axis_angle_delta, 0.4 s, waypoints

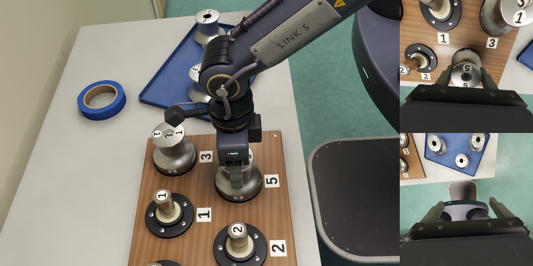R 331 -82 335, 0 0 -100, 0 -100 0, 110. L 460 314 57, 0 0 -100, 0 -100 0, 64. Camera 431 733 636, 13 -65 -75, -99 -4 -13

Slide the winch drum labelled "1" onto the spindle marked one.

right position: 0.0 0.0 0.0
left position: -0.1 -0.1 0.2; rotation: 0.88 -0.44 0.16 0.1; gripper: 7.6
